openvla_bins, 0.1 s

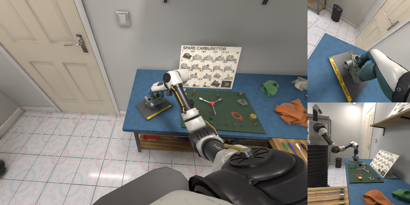R 17 -22 795, -4 64 77, -93 -31 21, 5, tips 19 37 123, 23 54 124, 6 61 125, -10 42 56, -22 42 51. Base. Head -26 49. Camera 694, 0 -65 -76

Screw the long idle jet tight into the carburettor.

128 128 128 129 105 101 24 127 125 129 128 131 129 128 126 128 128 128 132 128 127 132 128 128 128 128 128
